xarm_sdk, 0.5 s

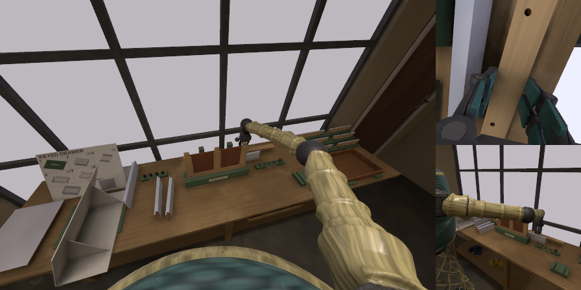R 973 -274 889, 0 0 -100, 99 14 0, 45. Base. Head -5 41. Camera 136 -8 1674, 75 -6 -66, -8 -100 0
arm.set_servo_cartesian([973.2, -274.3, 888.6, 179.9, 0.1, 98.3])
arm.set_gripper_position(340)
base.move(0.0, 0.0, 0.0)
head.move(-4.5, 40.9)

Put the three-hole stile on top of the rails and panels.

arm.set_servo_cartesian([959.5, -256.9, 999.5, 169.9, 0.0, 98.5])
arm.set_gripper_position(265)
head.move(-4.7, 41.0)
